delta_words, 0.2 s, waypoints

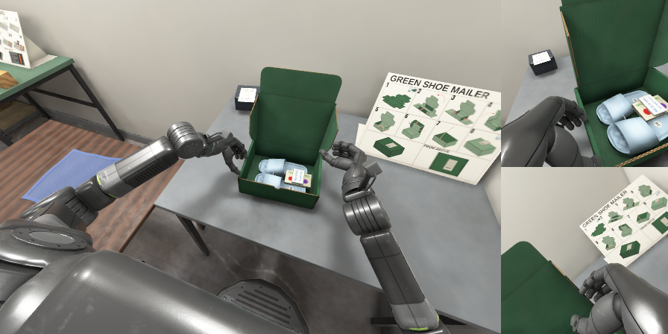R 226 425 393, -49 26 83, 86 0 51, 34, tips 15 22 124, 21 71 125, 4 72 126, -13 72 121, -28 74 109. L -38 520 421, 44 88 -17, -25 -6 -97, 57, tips 15 -11 124, 21 -83 125, 4 -83 126, -12 -83 122, -27 -85 109. Base. Head 20 51. Camera 624, -1 79 61, 100 1 0

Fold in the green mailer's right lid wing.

R left 1 tipaway 0 open 1t500500500i500501500m500501500r500499500l500500500 L left 2 down 14 tipaway 0 close 1t500500500i500500500r500500500 B500500500 E501499
